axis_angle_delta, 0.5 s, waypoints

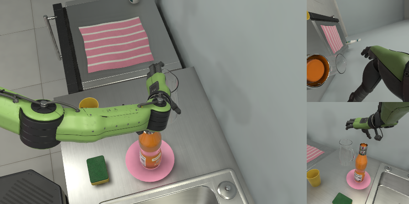R 469 -631 315, 63 -20 -75, 54 81 23, 96, tips 15 -31 112, 21 124 113, 4 124 113, -13 125 110. Camera -133 -930 1232, 49 29 -82, 49 -87 -1

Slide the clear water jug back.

position: 6.2 0.4 -1.8; rotation: 0.34 -0.30 -0.89 33.9; thumb: -0.1 0.0 0.0; middle: 0.0 0.0 0.0; ring: 0.0 -0.1 0.1
